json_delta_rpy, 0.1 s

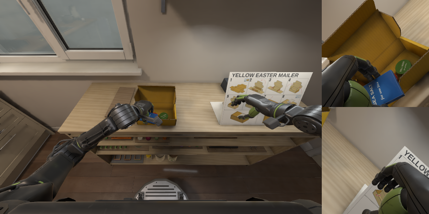R 419 -363 1019, 33 9 -94, 91 23 34, 50, tips 15 15 125, 21 80 125, 4 79 125, -13 80 121, -28 82 109. L 427 63 964, 17 -4 -98, -95 25 -18, 50, tips 15 -12 125, 24 -77 126, 6 -77 125, -10 -43 56, -22 -42 51. Base. Head 0 49. Camera 99 -1 1407, 66 0 -75, 0 -100 0

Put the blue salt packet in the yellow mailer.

{"left": {"position": {"x": 15.3, "y": -13.2, "z": -4.8}, "rotation": {"roll": 0.4, "pitch": 1.0, "yaw": -1.3}, "grip": 0.37}}
